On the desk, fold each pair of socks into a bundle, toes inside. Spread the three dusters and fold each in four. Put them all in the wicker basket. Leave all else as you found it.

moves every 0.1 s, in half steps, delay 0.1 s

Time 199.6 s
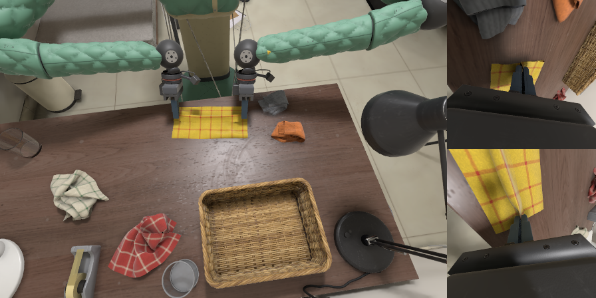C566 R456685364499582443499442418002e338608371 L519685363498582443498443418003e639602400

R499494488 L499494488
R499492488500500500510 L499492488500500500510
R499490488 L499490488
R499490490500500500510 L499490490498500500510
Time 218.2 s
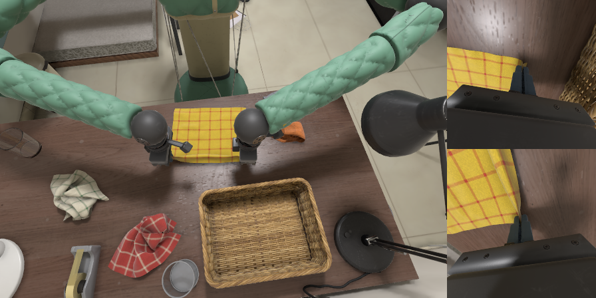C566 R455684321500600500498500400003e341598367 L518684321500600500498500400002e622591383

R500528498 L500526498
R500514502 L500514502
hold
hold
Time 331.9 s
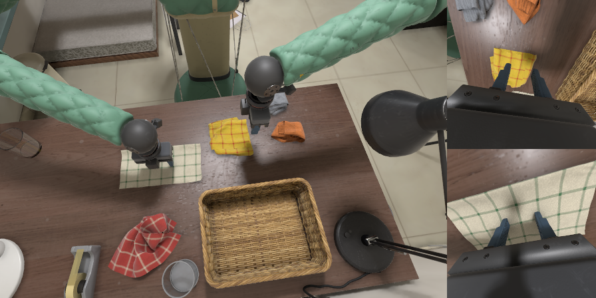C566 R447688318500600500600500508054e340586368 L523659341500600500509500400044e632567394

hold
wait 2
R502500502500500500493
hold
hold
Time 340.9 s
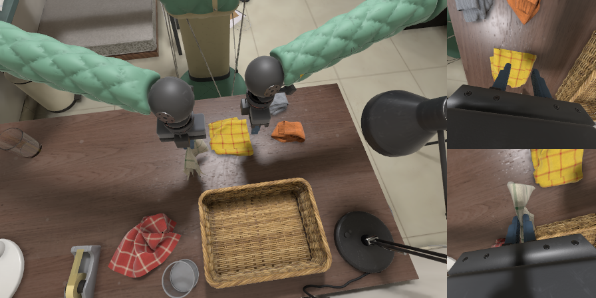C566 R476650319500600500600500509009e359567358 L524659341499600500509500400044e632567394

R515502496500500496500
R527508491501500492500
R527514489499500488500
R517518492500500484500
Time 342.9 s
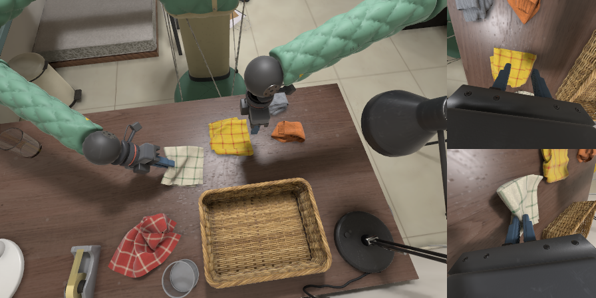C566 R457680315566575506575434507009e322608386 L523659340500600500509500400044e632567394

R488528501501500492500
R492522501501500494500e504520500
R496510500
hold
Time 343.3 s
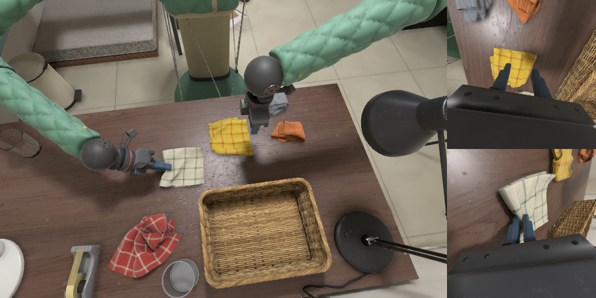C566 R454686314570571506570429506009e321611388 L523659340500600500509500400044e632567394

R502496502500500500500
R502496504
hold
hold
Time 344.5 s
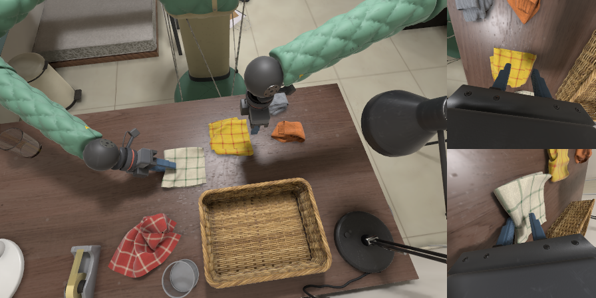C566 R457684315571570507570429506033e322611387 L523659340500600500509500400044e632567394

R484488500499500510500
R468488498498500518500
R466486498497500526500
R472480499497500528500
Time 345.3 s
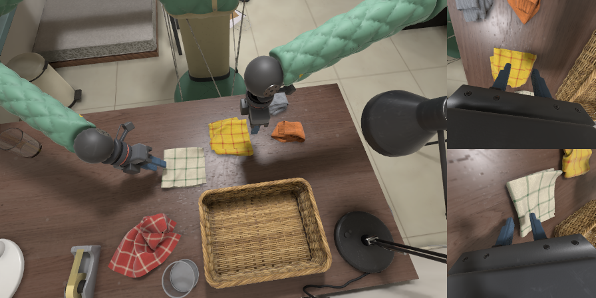C566 R448677314548588504587452508033e322596383 L523659340500600500509500400044e632567394

R500480502501500512500
R500492502
hold
hold
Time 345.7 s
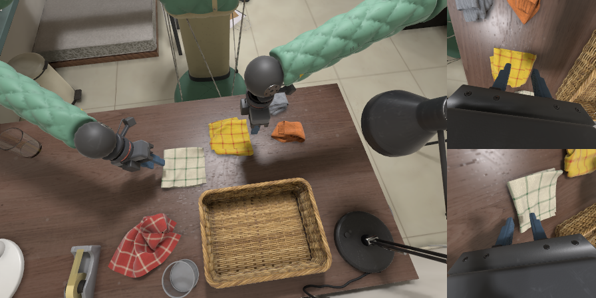C566 R448674314542591504591458508033e324594382 L523659340500600500509500400044e632567394

R492490495502506502500
R483482486504514504503
R478474477507522509500
R473470473509528511504
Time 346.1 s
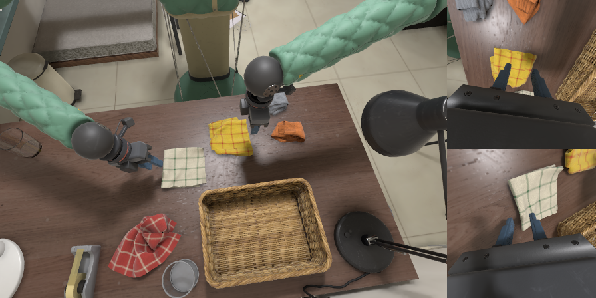C566 R445672311540592503592460501033e323591382 L523659340500600500509500400044e632567394

R469470468509530513500
R468470464511532513500
R470472462511534513500
R474476463511534513503e525478475
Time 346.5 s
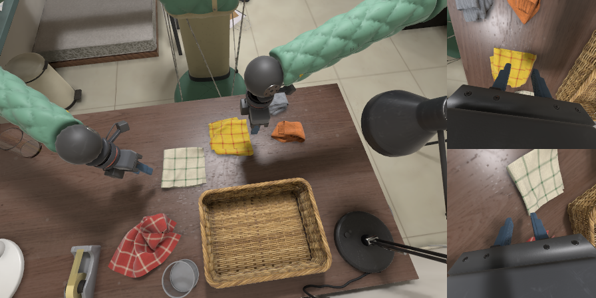C566 R439666304532595502592470477037e324587380 L523659340500600500509500400044e632567394

R476482461509534513500
R480484462507534513500
R480490462507536511500
R481490458505538509500
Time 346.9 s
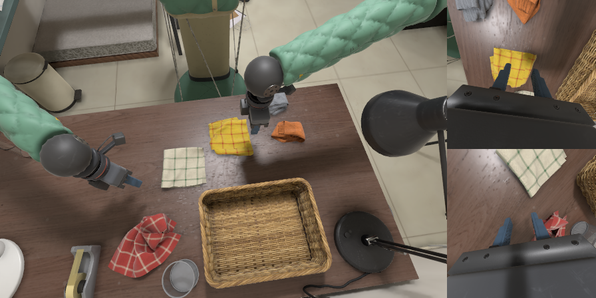C566 R434663295523597501585480452040e328583377 L523659340500600500509500400044e632567394

R483492456505536509500
R485490456505536509503
R485492454505538509500
R485492454503536508500e542492467
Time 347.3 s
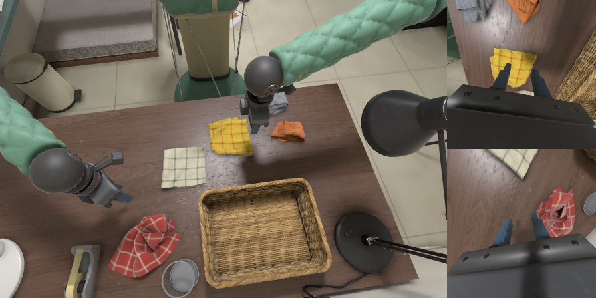C566 R430662285518598500570487430043e333581373 L523659340500600500509500400044e632567394

R487494454503536510500
R489492454503536510500
R489494456503536508500
R489494456503536508503
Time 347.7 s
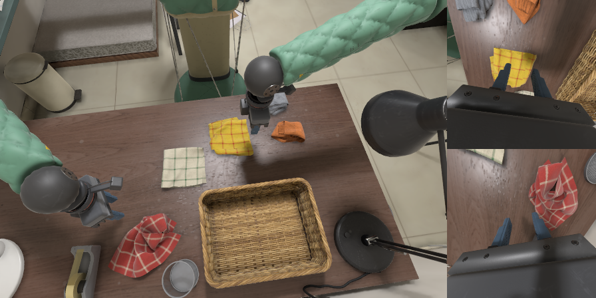C566 R427661275511599499549494413043e339578369 L523659340500600500509500400044e632567394

R489496456505538509500
R491496459505538509500
R492500461501536506500
R492502461500538504500
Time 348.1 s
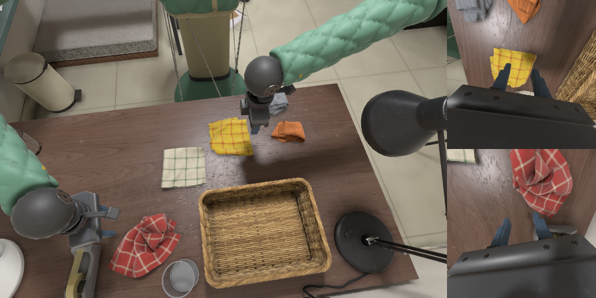C566 R424661266505600501523500403046e346578364 L523659340500600500509500400044e632566394

R492508463500538504500
R494512463500538504500e550516471
R496518463500536502500e552514472
R494520463500538502500e554520470
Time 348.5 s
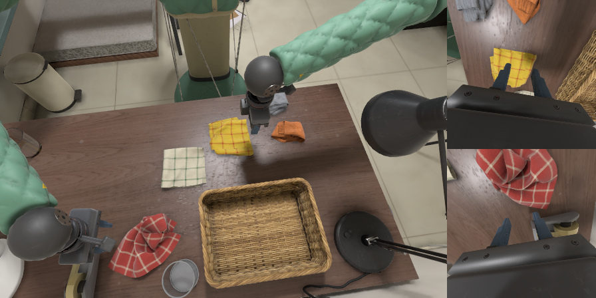C566 R423664257503600500496500400046e353579360 L523659341500600500509500400044e632567394

R496522467500536504500
R495522469500532504500
R499516476500526502500
R498512484500520502500
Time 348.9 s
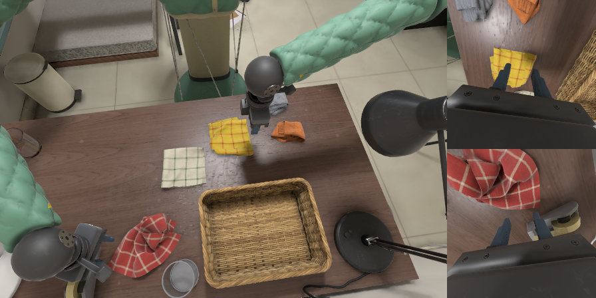C566 R422670250501600500471501404046e360582356 L523659340500600500509500400044e632567394

R499506492
hold
R500496502498502500500
hold
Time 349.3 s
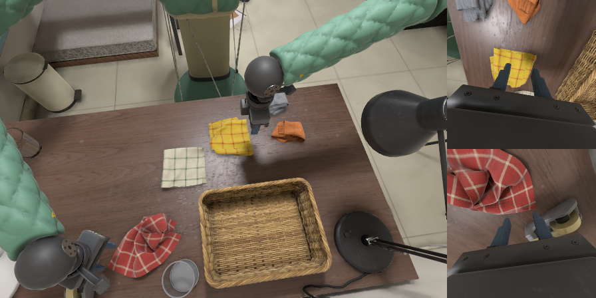C566 R422671248500600500465500407046e361583356 L523659340500600500509500400044e632567394

R500496502500500500500
hold
hold
R500504502
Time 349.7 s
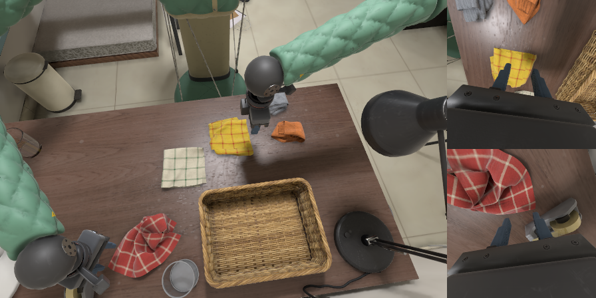C566 R422671248500600500464500407046e361583356 L523659340500600500509500400044e632567394

R500514502
R500526502
R500532502500502500500
R500538502
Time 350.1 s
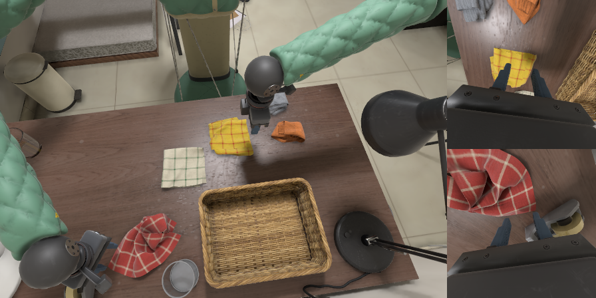C566 R422676248500600500464500407046e362586355 L523659341500600500509500400044e632567394

R500538502500502500500
R500538502
R500534502
R502526502
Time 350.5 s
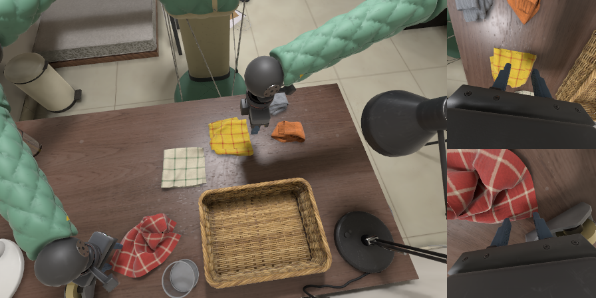C566 R422685247500600500463501407046e364590355 L523659340500600500509500400044e632567394

R502518502
R502510504
hold
hold
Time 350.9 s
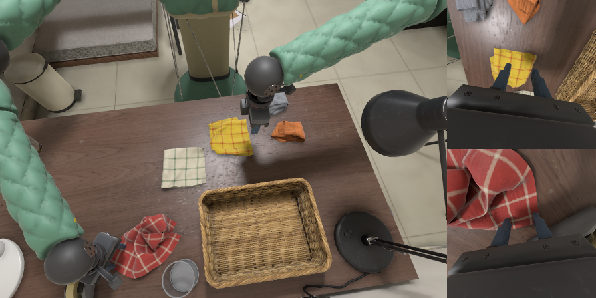C566 R422688247500600500463500407047e364592355 L523659341500600500509500400044e632567394

hold
hold
R500500502500500500493
hold
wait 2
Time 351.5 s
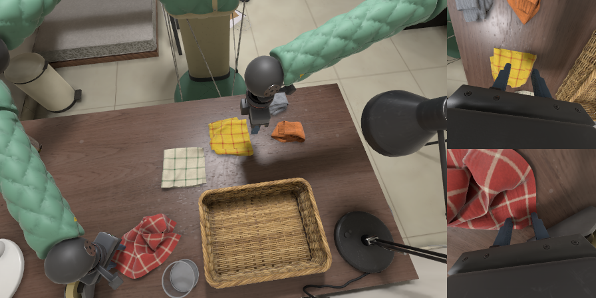C566 R422688247500600500463500407040e364592354 L523659341500600500509500400044e632567394

hold
hold
R500500502500500500494
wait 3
R500500504500500500495
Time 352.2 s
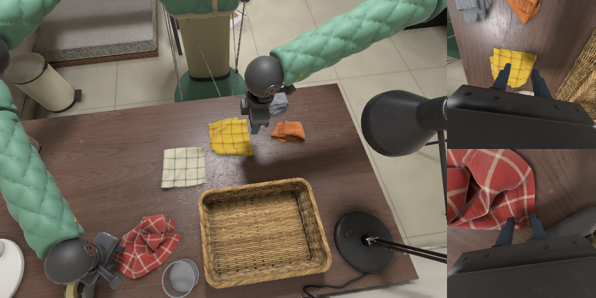C566 R422688247500600500463500407034e364592354 L523659341500600500509500400044e632567394

hold
hold
hold
R500500502500500500494
hold
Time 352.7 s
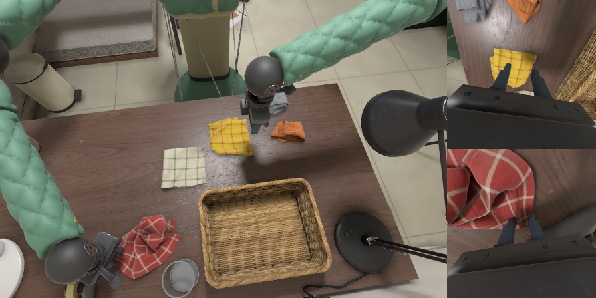C566 R422688247500600500463500407023e364592354 L523659340500600500509500400044e632567394

hold
hold
R500500504500500500494
hold
hold
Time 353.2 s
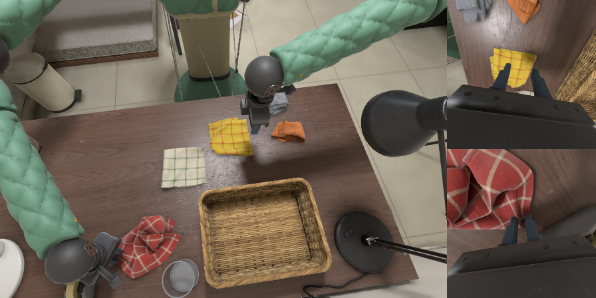C566 R422688247500600500463500407017e364592354 L523659340500600500509500400044e632567394

hold
R500500502500500500494
hold
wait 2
R498500502500500500496
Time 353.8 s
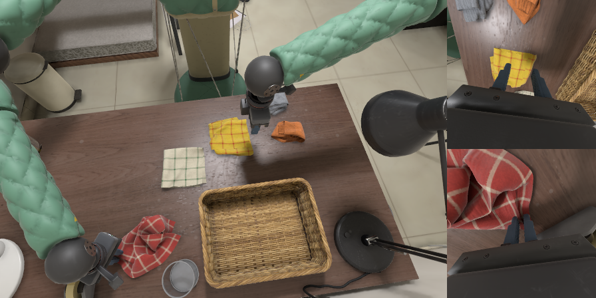C566 R422688247500600500463500407011e364592354 L523659341500600500509500400044e632567394

hold
hold
R500500504
R500500504500500500495
hold
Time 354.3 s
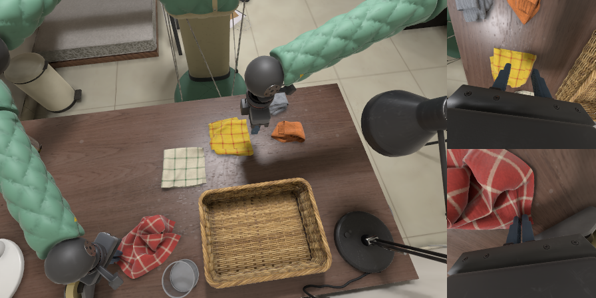C566 R422688248500600500463500407002e364592354 L523659341500600500509500400044e632567394

hold
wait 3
R495490508500504500500
R490482515500510500500
R485480524500514500500
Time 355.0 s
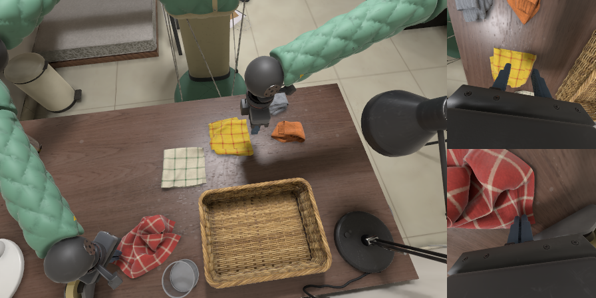C566 R421687249500600500460500408002e362591355 L523659340500600500509500400044e632567394

R482482534500516500500
R477486542500520500500
R475490545500522500500
R471496547500522500500e470494517
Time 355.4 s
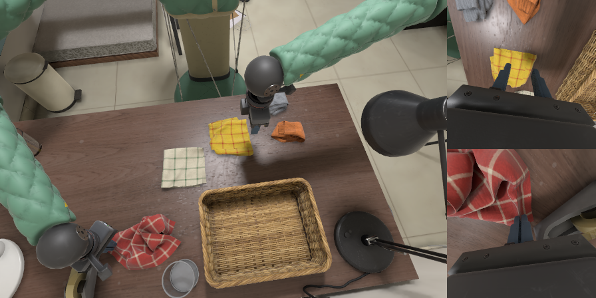C566 R417685257500600500448500415002e353588360 L523659341500600500509500400044e632567394

R469498545500520500500
R467496541500520500500
R463496540502518500500
R461496538502518500500
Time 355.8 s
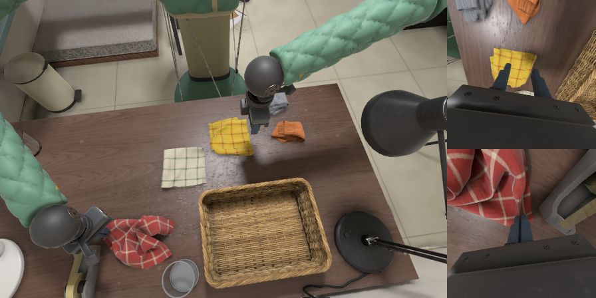C566 R409685265500600500436500423002e343585366 L523659340500600500509500400044e632567394

R462496536500518500500
R460498538500518500500
R461496538500516500500
R464496536500516500500
